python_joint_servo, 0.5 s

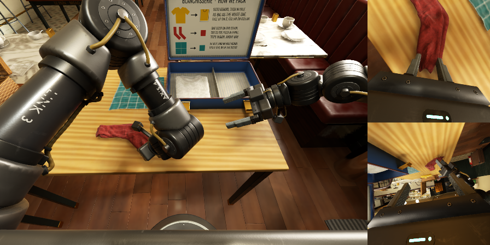R joints 96 58 -107 119 -23 20 73, 476 -149 167, 6 85 -53, -100 7 0, 100. L joints 107 -17 -132 123 -77 -10 92, 424 132 27, 40 41 -82, 72 -70 0, 39. Torso joints 650. Base. Head 0 52. Camera 125 0 559, 61 0 -79, 0 -100 0
right.servo_j([1.682, 1.008, -1.870, 2.077, -0.410, 0.346, 1.280])
right.gripper.move(0.100)
left.servo_j([1.862, -0.300, -2.304, 2.148, -1.341, -0.167, 1.598])
left.gripper.move(0.039)
torso.move(0.650)
base.move(0.000, 0.000, 0.000)
head.move(0.001, 0.909)

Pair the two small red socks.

left.servo_j([1.851, -0.301, -2.313, 2.142, -1.341, -0.175, 1.598])
